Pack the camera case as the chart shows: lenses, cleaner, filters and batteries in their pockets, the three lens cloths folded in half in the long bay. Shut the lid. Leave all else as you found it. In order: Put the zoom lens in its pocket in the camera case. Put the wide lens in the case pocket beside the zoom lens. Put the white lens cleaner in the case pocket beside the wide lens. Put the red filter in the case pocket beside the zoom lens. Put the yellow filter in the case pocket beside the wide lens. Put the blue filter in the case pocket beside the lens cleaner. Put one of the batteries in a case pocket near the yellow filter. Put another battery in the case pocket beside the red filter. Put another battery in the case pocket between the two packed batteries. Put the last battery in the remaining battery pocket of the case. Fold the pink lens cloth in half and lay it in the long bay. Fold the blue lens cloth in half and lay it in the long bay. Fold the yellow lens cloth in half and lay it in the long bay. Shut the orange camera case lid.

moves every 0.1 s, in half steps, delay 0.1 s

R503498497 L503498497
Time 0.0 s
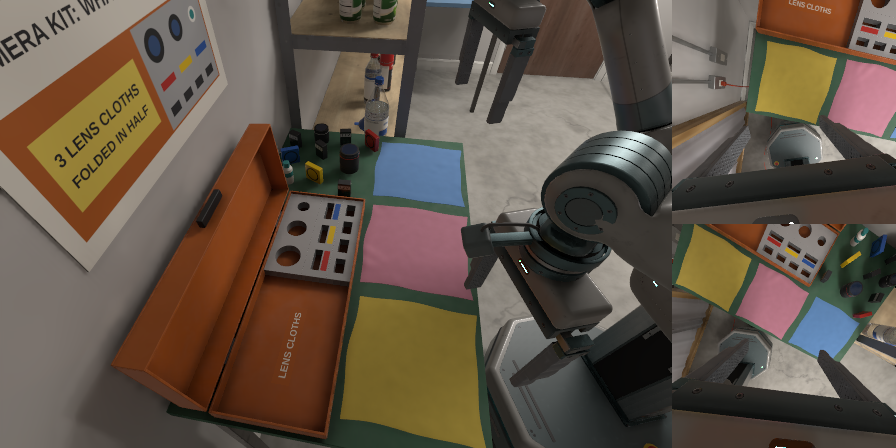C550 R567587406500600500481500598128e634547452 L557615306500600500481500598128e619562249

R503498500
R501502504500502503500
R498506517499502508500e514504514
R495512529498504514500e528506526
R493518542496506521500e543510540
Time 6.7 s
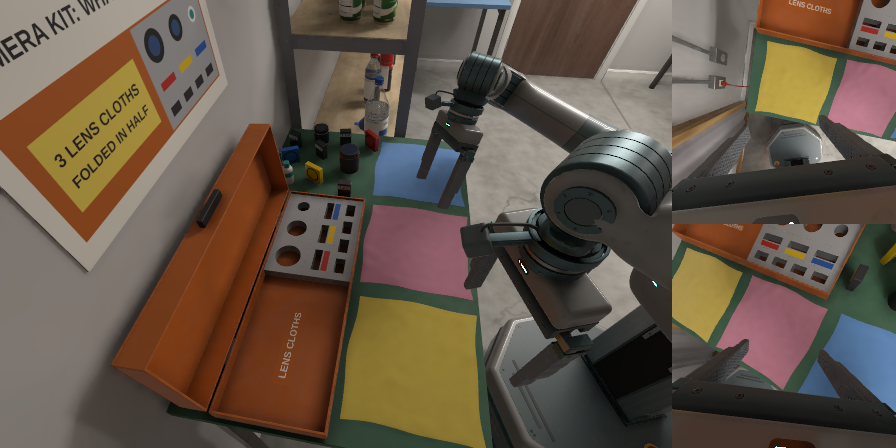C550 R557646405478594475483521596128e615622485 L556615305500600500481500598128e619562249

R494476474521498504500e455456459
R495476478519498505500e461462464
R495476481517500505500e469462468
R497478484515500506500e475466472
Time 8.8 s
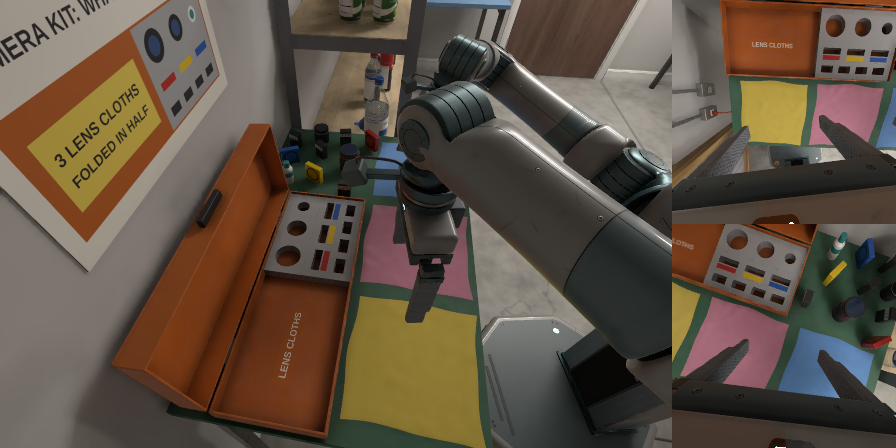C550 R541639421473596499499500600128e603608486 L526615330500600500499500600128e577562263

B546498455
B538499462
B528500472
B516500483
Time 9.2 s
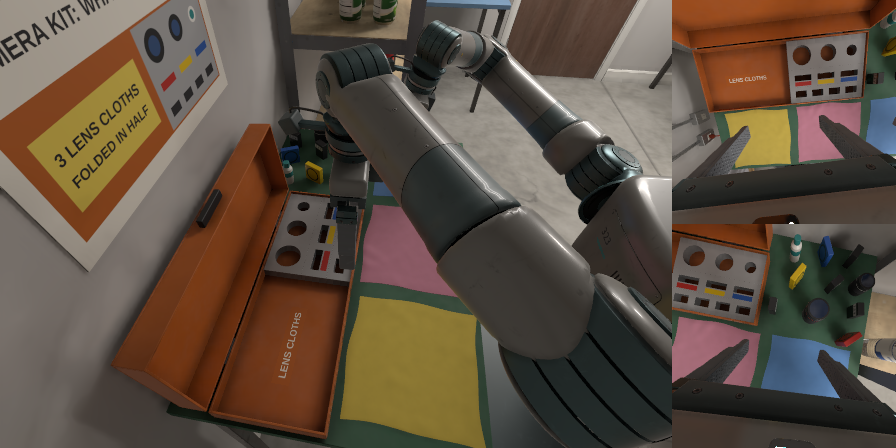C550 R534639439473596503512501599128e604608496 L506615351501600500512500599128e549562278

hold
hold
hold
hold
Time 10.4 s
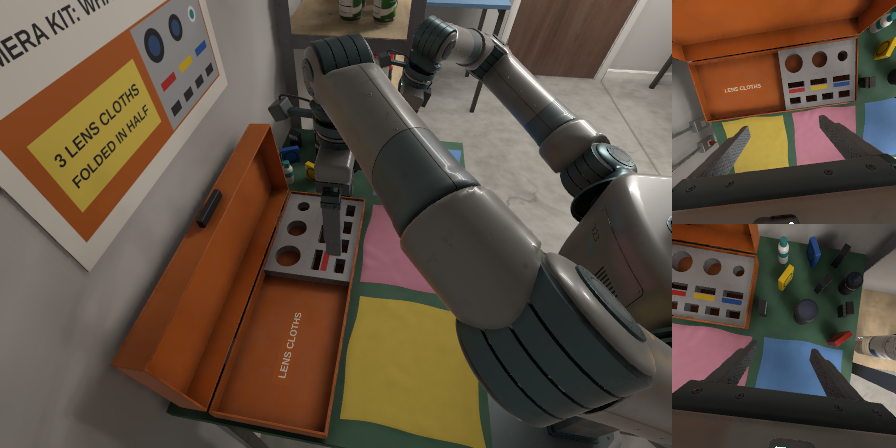C550 R532639444473596504515501599088e604608498 L503615354500600500515500599128e543562280

R437524546 L481508415
R426530555 L478510399e499514422
R426536555 L476512391e502514416
R432538549 L475512386e505516414
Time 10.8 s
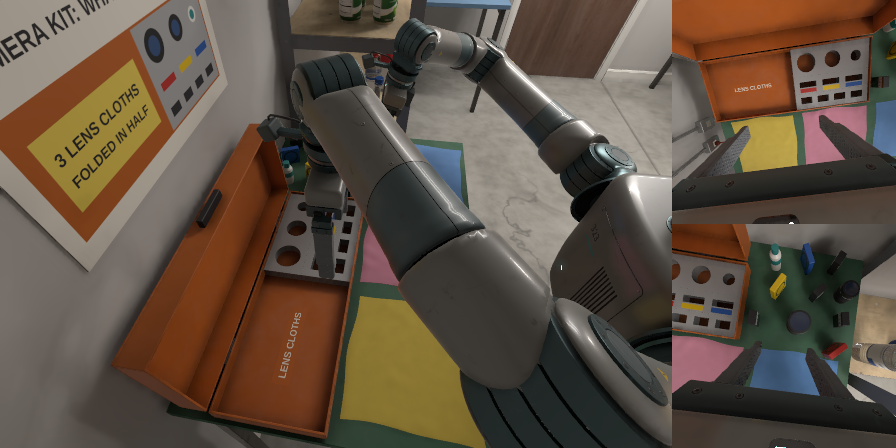C550 R523643451473596503515501599082e602611497 L500616343500600500515500599128e542564270

R446542538 L476512384e506520415
R457544527 L476512384e506524418
R470546514 L476512384e509526421
R478546508 L476512384e508526424
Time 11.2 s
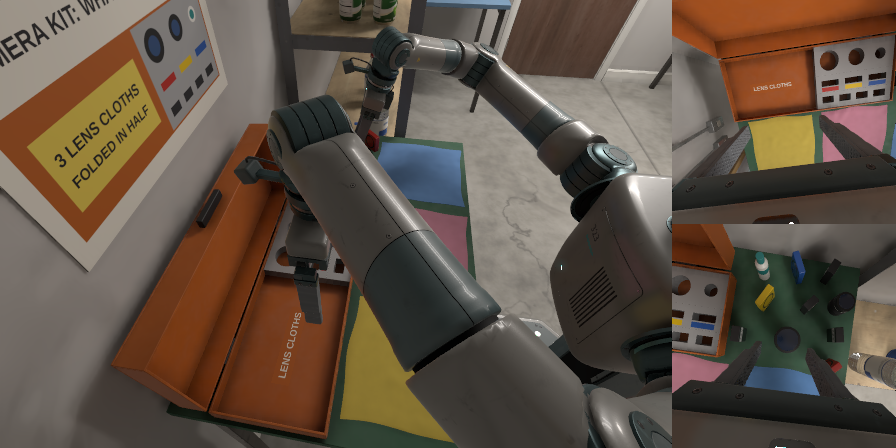C550 R513650458473596503515501599082e600614497 L496619325500600500515500599128e544566256

R484546503 L474512385e511528427
R487548503503500500500 L475512386e512528432
R490544500 L477512395e511526440
R490538500 L481510410
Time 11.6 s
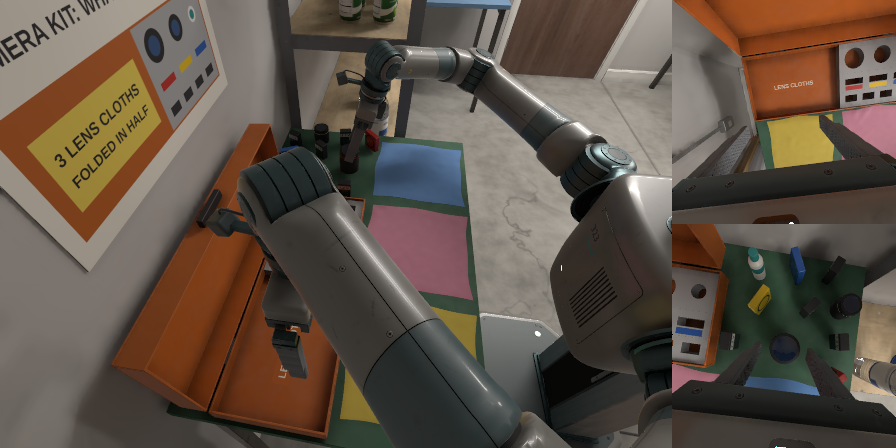C550 R510658459473596504515500599082e599618497 L492621307500600500515500599128e546570243

R493528501 L485506430
R494518499 L491504451
R499510498 L495502471
hold
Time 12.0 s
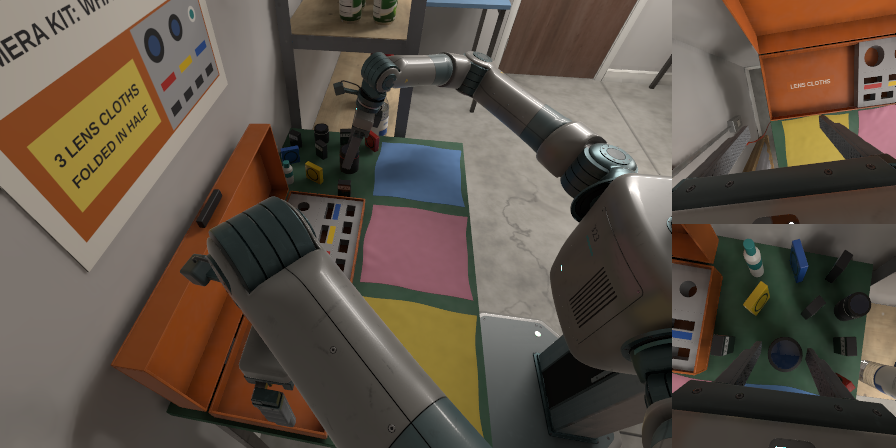C550 R508663459473596505515500599082e598620497 L489622295500600500515500599128e548573236

R502500499
hold
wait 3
R501498502 L504496499
hold
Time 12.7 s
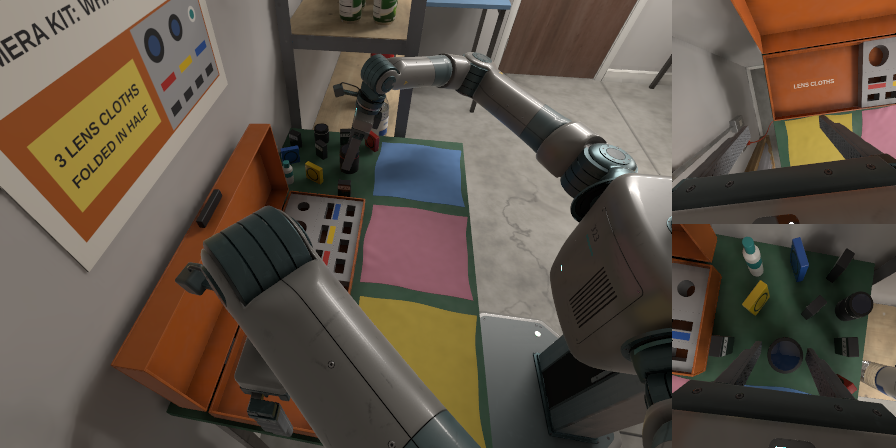C550 R508664459473596505515500599082e598620497 L488622293500600500515500599128e548574235

hold
hold
L503498497
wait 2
R502498499500500500496
hold
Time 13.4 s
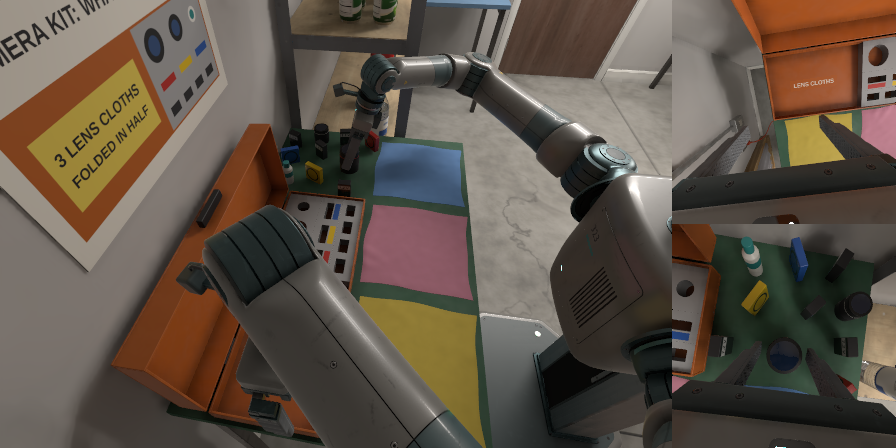C550 R508664459473596505515500599082e598620497 L489622293500600500515500599128e548573235

R502498499500500500496
hold
R503496497500500500496
hold
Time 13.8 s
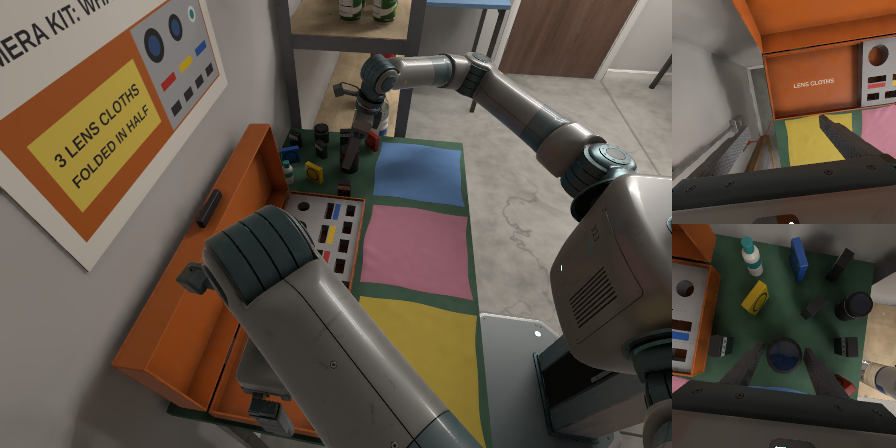C550 R508664459473596504515500599074e598620497 L489622293500600500515500599128e548573235

R502496499500500500496
R502498499
R502498499500500500496
hold
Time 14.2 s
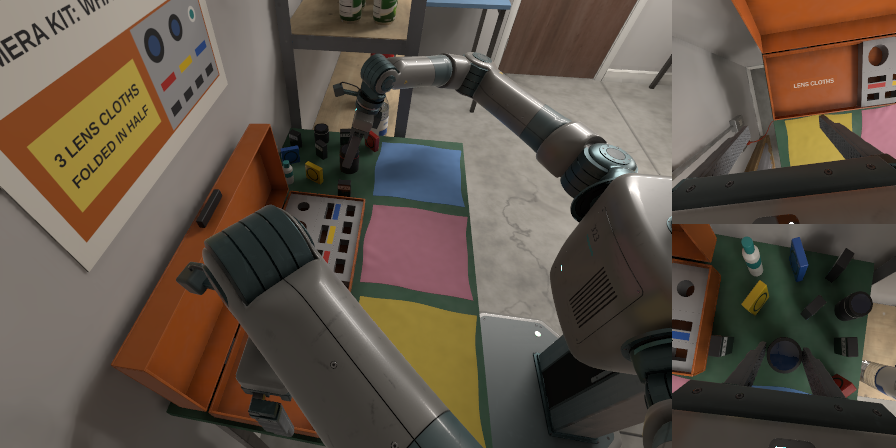C550 R508664459473596504515500599066e598620497 L489622293500600500515500599128e548573235

R502498499500500500496
hold
R502498499500500500496
hold
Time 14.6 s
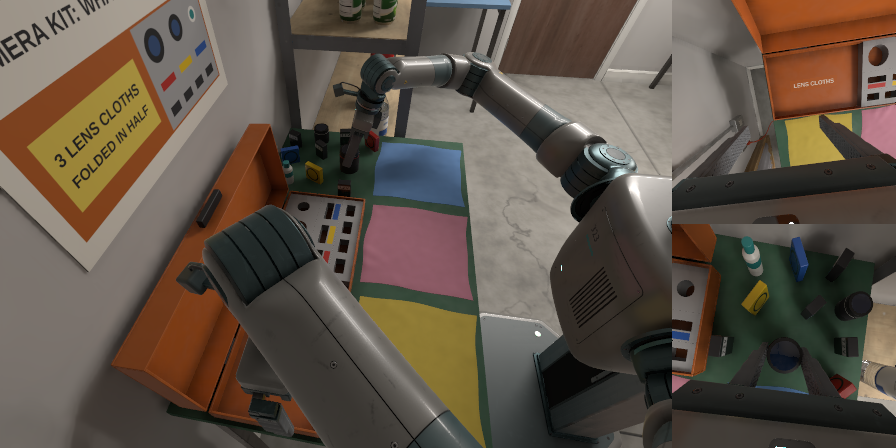C550 R508664459473596504515500599058e598620497 L489622293500600500515500599128e548573235

R502498499500500503496
hold
hold
R502498499500500500500
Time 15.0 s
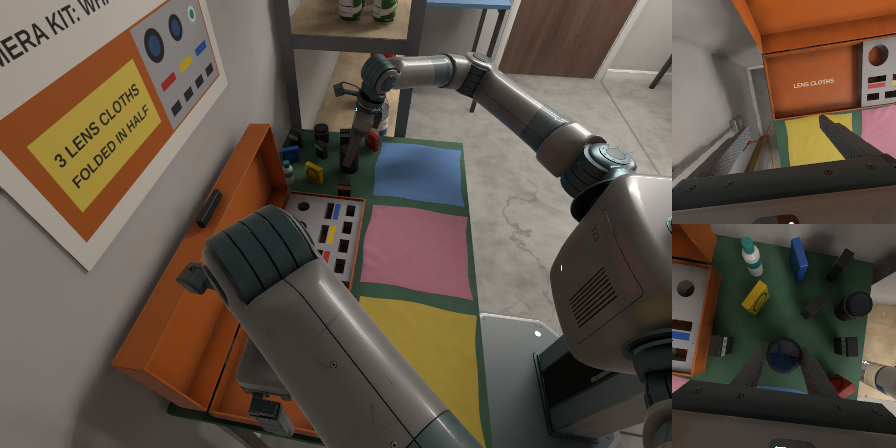C550 R508664459473596504515500599056e599620497 L489622293500600500515500599128e548573235

hold
hold
hold
R502492499
R502484499
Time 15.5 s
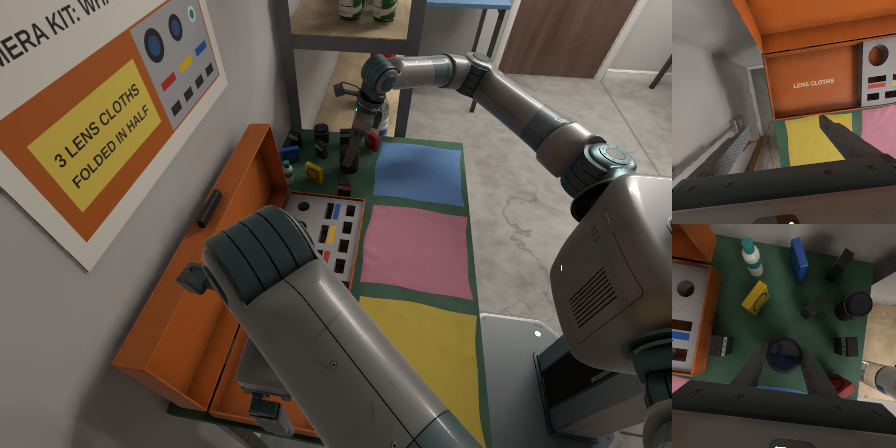C550 R508664459473596504515500599056e598620497 L489622293500600500515500599128e548573235

R502468499
R502454499
R503440497
R502430496
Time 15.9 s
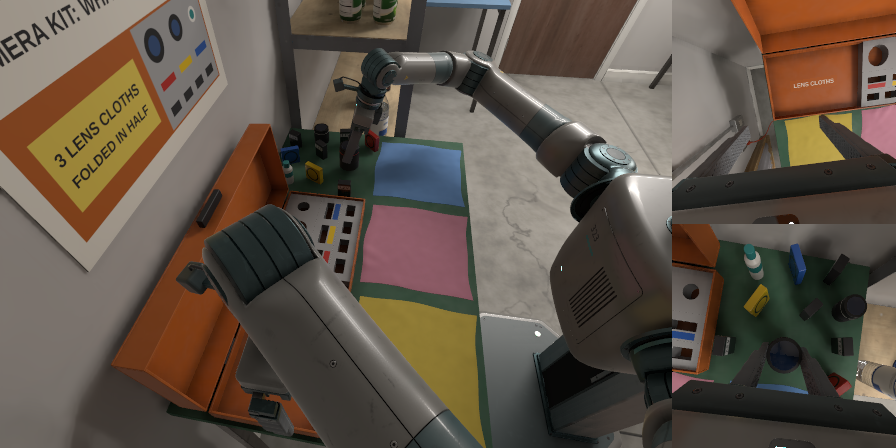C550 R508660460473596504515500599056e598619497 L489622293500600500515500599128e548573235

R499424493
R497428487e479464483
R490438472
R484452454
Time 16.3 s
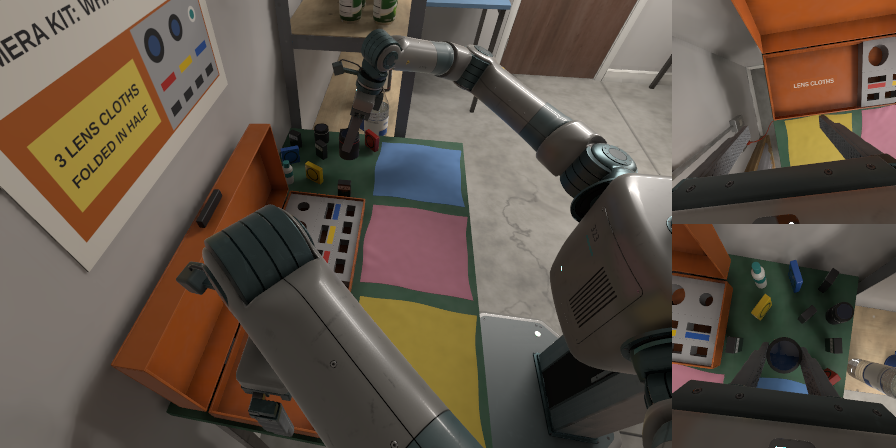C550 R508649458473596504515500599056e596615495 L489622293500600500515500599128e548573235

R473466432
R465480412
R459488397
R458494390
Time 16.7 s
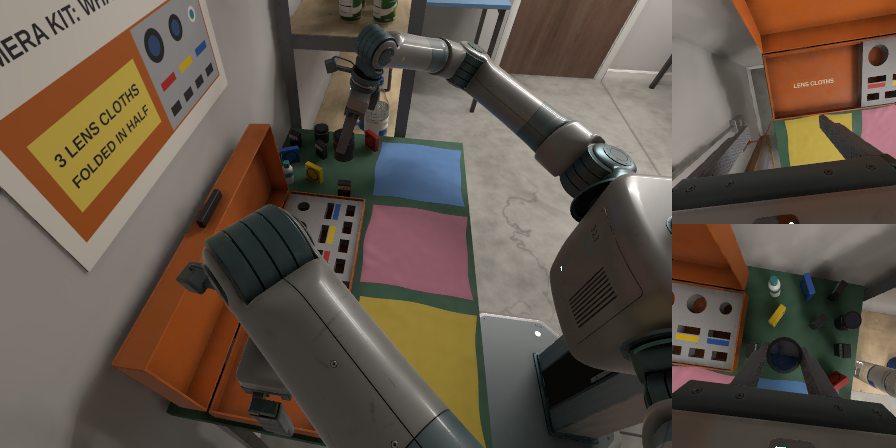C550 R503644448473596504515500599056e589610490 L489622293500600500515500599128e548574235

R455496387
R455496387
R455496387e425484429
R455496387e427484425
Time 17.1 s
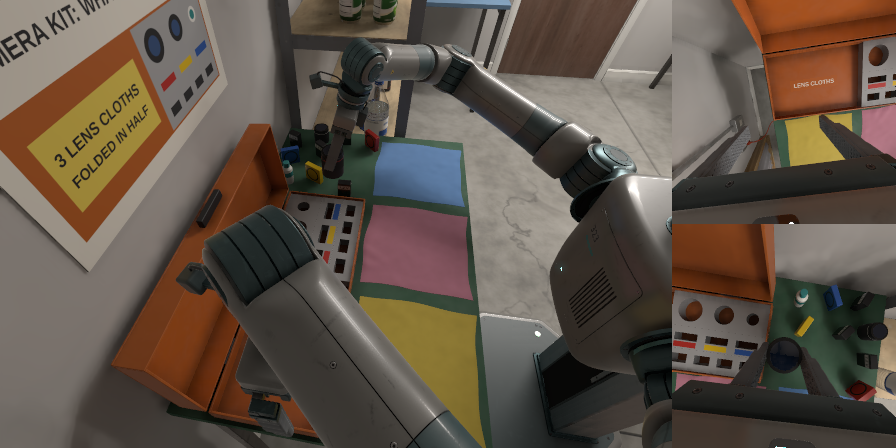C550 R496644430473596504515500599056e577608481 L489622293500600500515500599128e548574235

R457496389e429484421
R457498389e431486417
R457498389
R455496387
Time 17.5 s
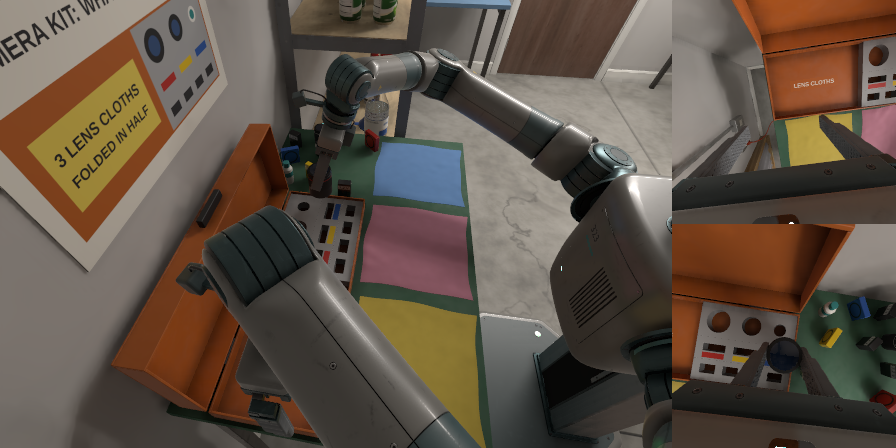C550 R488644412473596504515500599056e565605468 L489622293500600500515500599128e548573235

R457496389
R457496389
R456498391
R457500396
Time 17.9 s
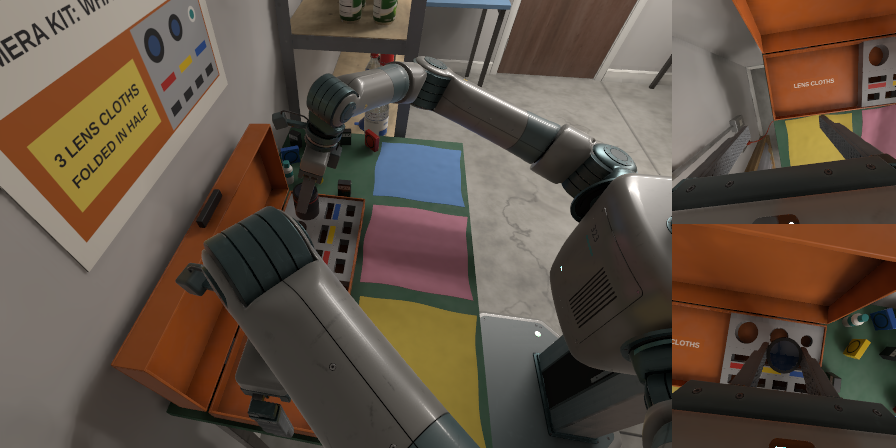C550 R481644395473596504515500599056e555603454 L489622293500600500515500599128e548573235

R460506406
R466512419
R473522437
R478528454
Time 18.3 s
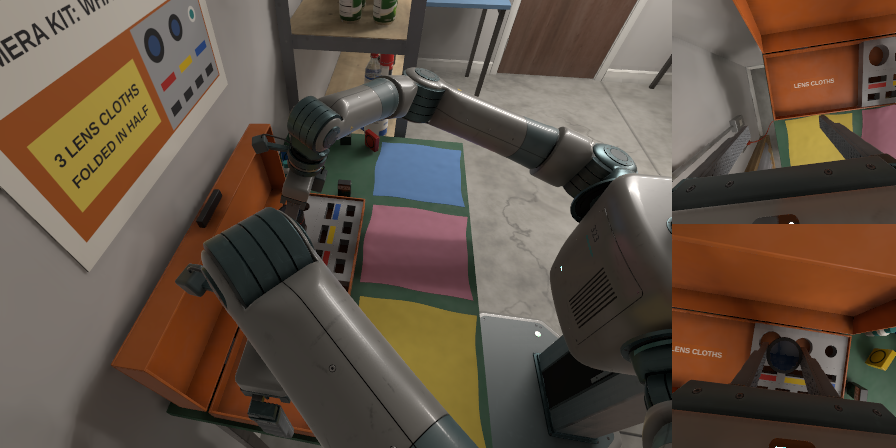C550 R474646380473596505515500599056e548602439 L489622293500600500515500599128e548573234

R484530467
R487528477
R492522486
R497516493
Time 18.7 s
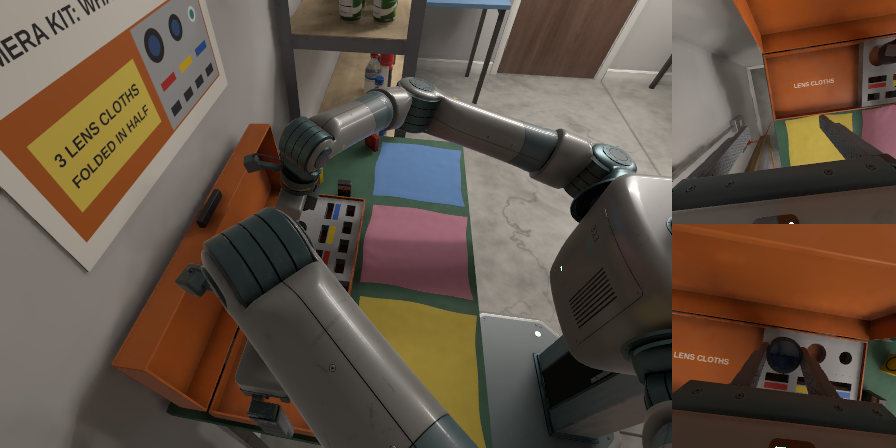C550 R471651374473596504515500599056e545605433 L489622293500600500515500599128e548573234

R499508496
hold
hold
hold
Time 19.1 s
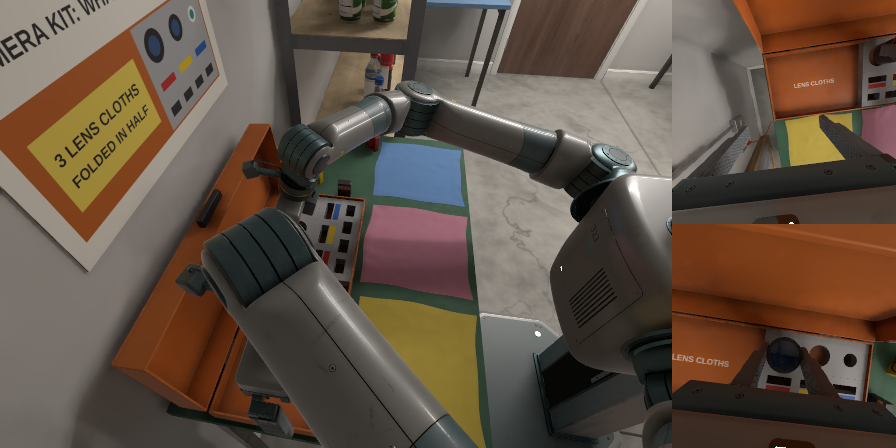C550 R470653373473596504515500599056e545606432 L489622293500600500515500599128e548573234

hold
hold
hold
R505496503
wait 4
R501498502
R501500502
R501504502
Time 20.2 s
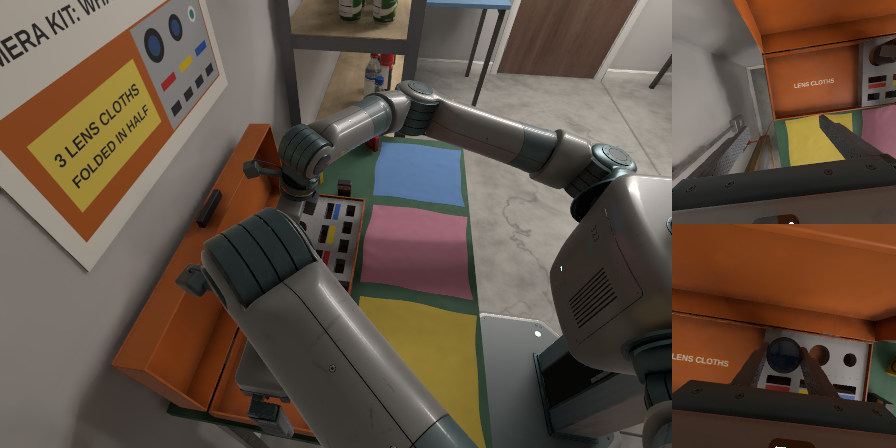C550 R471653373473596504515500599056e545606432 L489622293500600500515500599128e548573234

R503508503
R503510503
R503512503
R501512502
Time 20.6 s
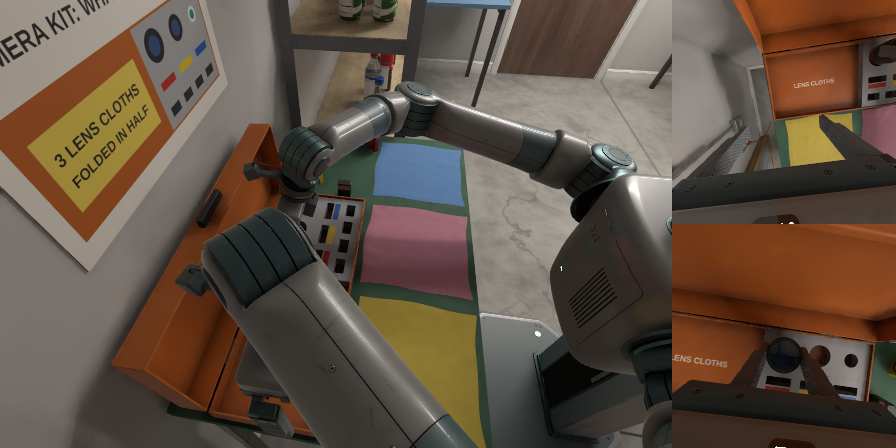C550 R470655373473596504515500599056e545607432 L489622293500600500515500599128e548573234

R503512500
R504512502
R504512502
R503512503
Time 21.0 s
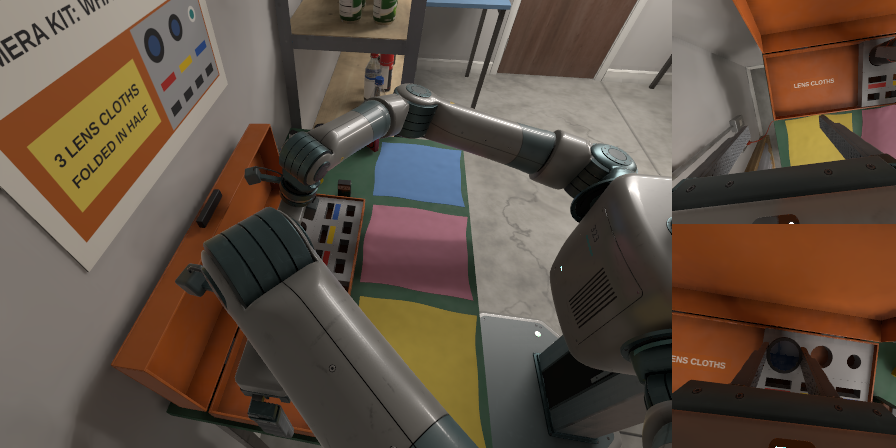C550 R470657373473596504515500599056e545609433 L489622293500600500515500599128e548573234

R501512502
R503512500
R503512500
R503512500
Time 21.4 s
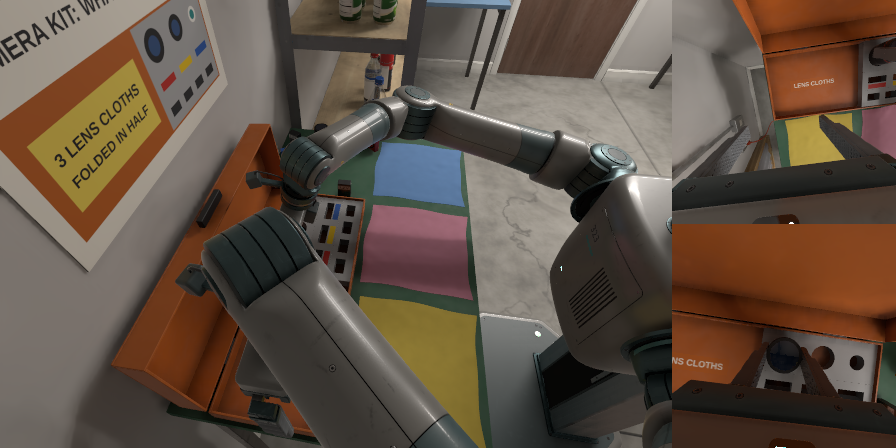C550 R470660373473596504515500599056e544610433 L489622293500600500515500599128e548573234

R504512502
R504510502
R504510502
R501506502
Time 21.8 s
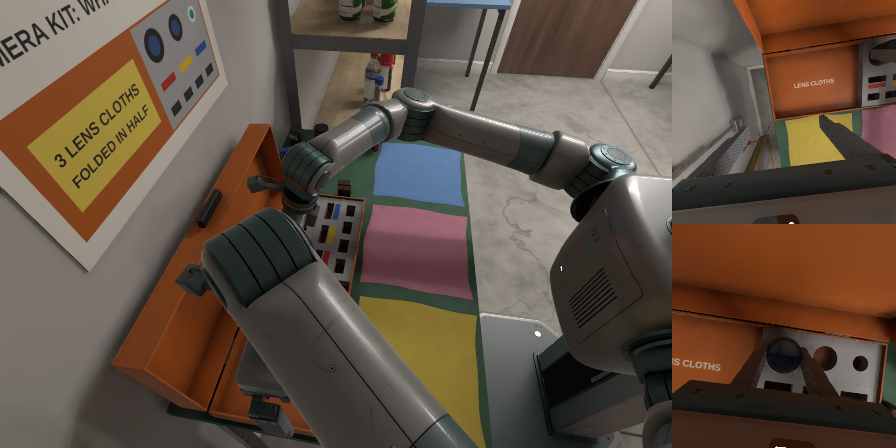C550 R471662373473596504515500599056e544611434 L489622293500600500515500599128e548573234

hold
R501496502
hold
hold
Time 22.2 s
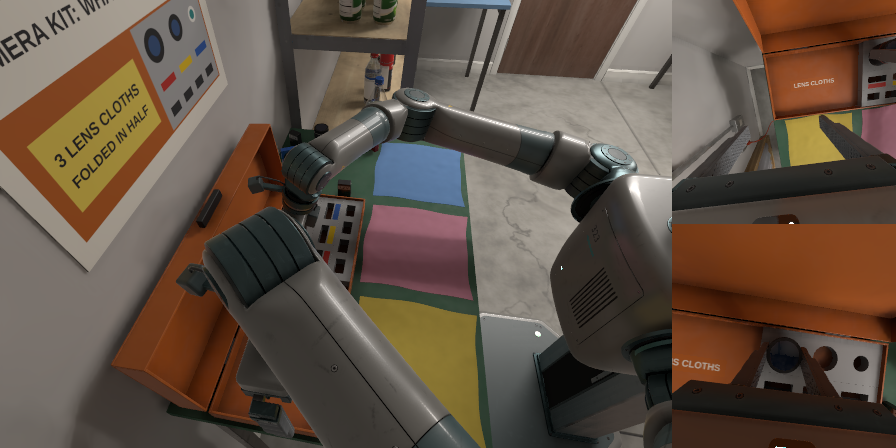C550 R471663373472596504515500599056e544612434 L489622293500600500515500599128e548573234

hold
hold
hold
R503498500500500500510
hold
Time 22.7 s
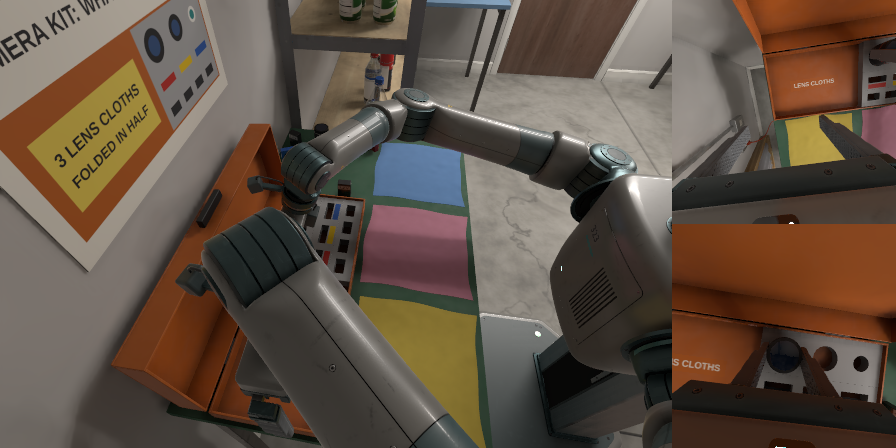C550 R470663373473596504515500599056e544612434 L489622293500600500515500599128e548573234

hold
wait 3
R504492502
R504484502
R507470502
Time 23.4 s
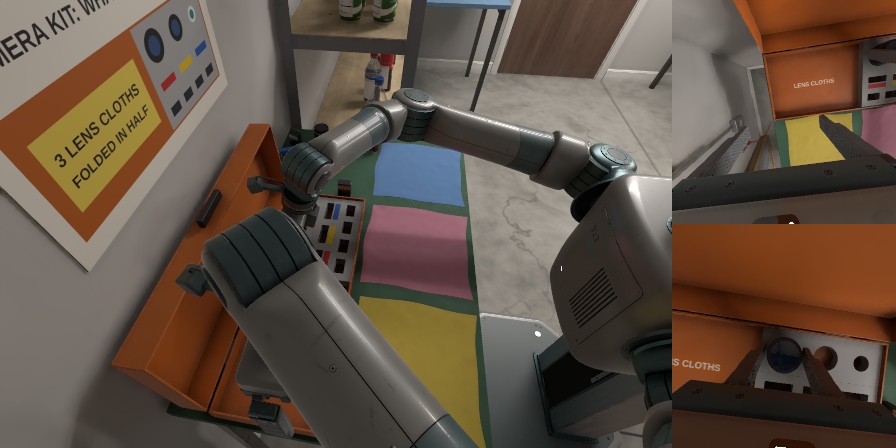C550 R471662373473596504515500599066e544612434 L489622293500600500515500599128e548573234

R508458501
R511444501
R514436504500502500497
R515436516500506500500
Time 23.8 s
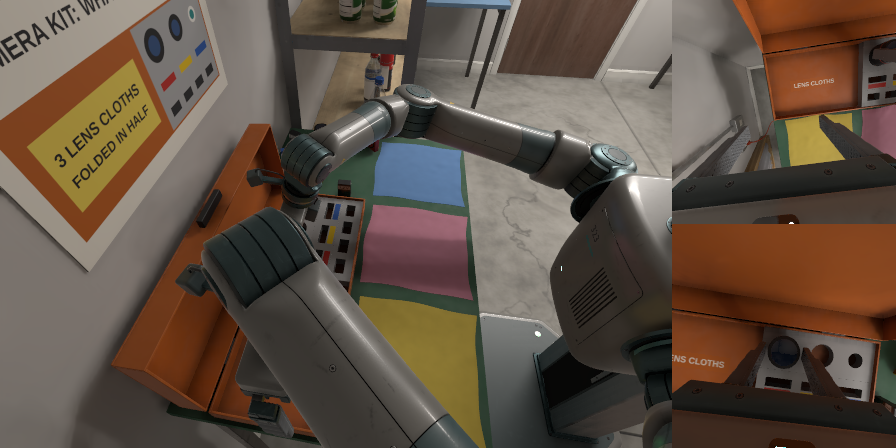C550 R471657373473596504515500599066e545608433 L489622293500600500515500599128e548573234

R519442531500510503500
R522454556500514503500
R527468578500520503500
R531480599501524502500
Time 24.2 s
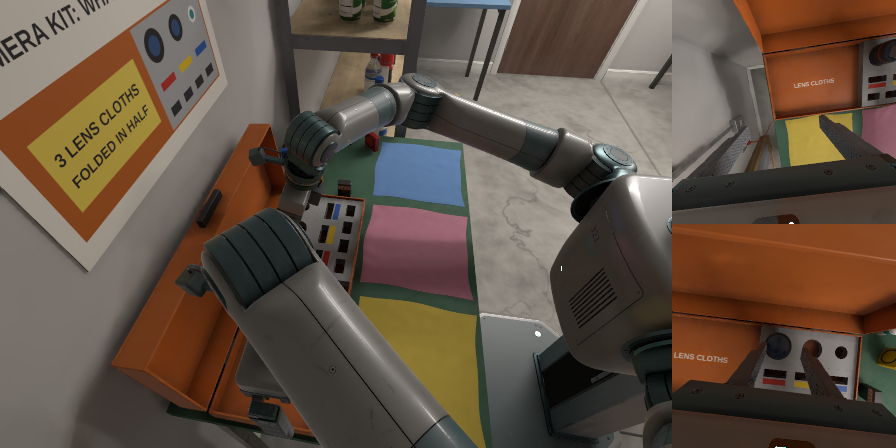C550 R474648377472596506520500598063e547603436 L489622292500600500515500599128e548573234

R534486609503528503500
R534490616503530503500
R534492619501530504500
R535492620503530503500
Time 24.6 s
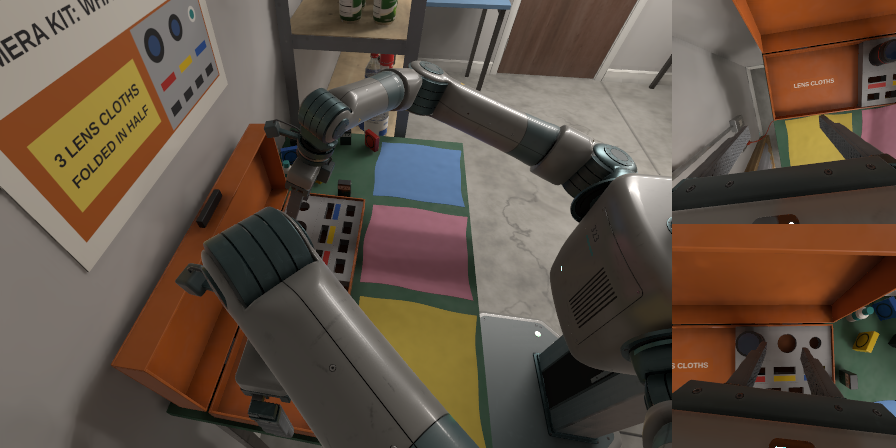C550 R478645393472595510533500594063e552602448 L489622293500600500515500599128e548573235

R535492620503532503500
R535492620503532503500
R535494620503532503500
R532494620501530502500
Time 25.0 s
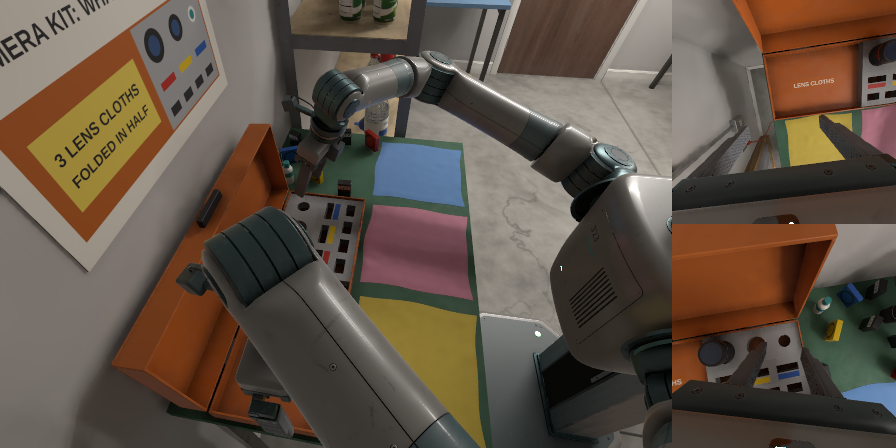C550 R483644412472595516549500587063e560602461 L489622293500600500515500599128e548573235

R530496620501530502500
R522500621501530502500
R517504620501532502500
R510508621501532502500
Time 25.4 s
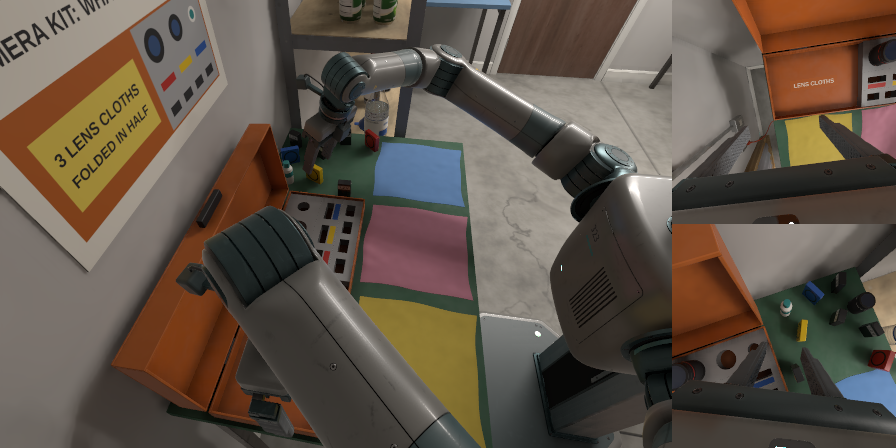C550 R488644432474594521563500578063e568604471 L489622293500600500515500599128e548573235

R507510620500532500500
R504512623500532500500
R505512621500532500500
R504512623501532502500
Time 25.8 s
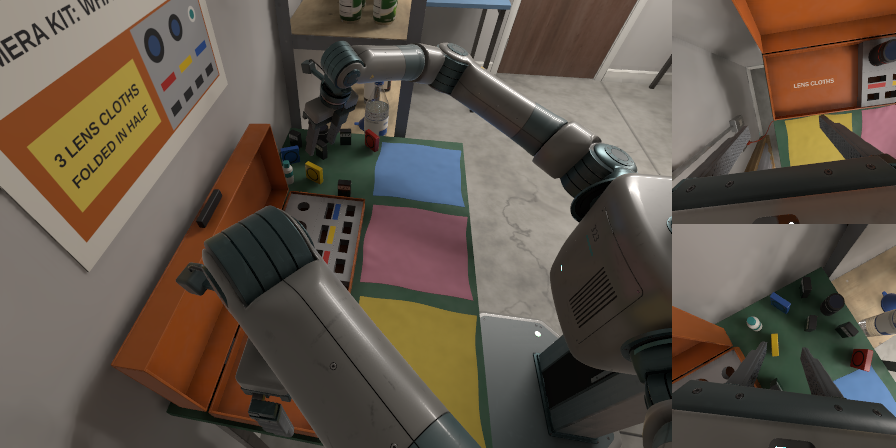C550 R489646451478594525576500566063e574606477 L489622293500600500515500599128e548573235

R504512623501532502500
R504512620501530502500
R503512618502530499500
R502516608502528499500
